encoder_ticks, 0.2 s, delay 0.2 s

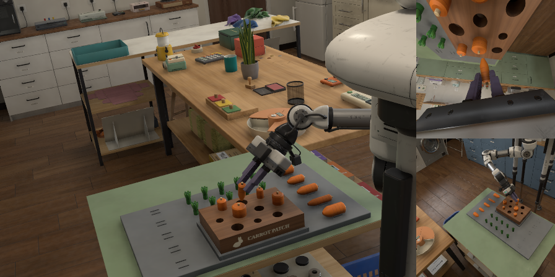R joints 73 83 -90 126 -71 52 125, 652 99 171, 14 74 -66, -96 -5 -26, 18. Torso joints 678. Base. Camera -287 671 784, 82 -42 -39, -50 -86 -12
2880,2987,1029,3486,1245,2639,3474,18,678,0,0,2048

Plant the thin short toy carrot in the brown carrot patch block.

2958,2980,949,3536,1241,2596,3637,12,678,0,0,2048
